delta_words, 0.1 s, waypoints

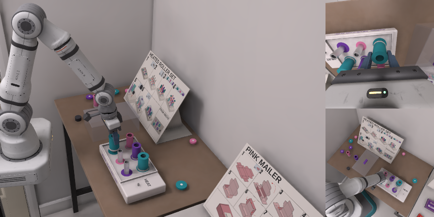R -151 971 1215, 13 99 6, -44 0 90, 43. Base. Camera 1085, 3 56 83, 100 -5 0

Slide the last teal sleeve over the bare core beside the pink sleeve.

R down 13 tipaway 0 close 9 B500500500
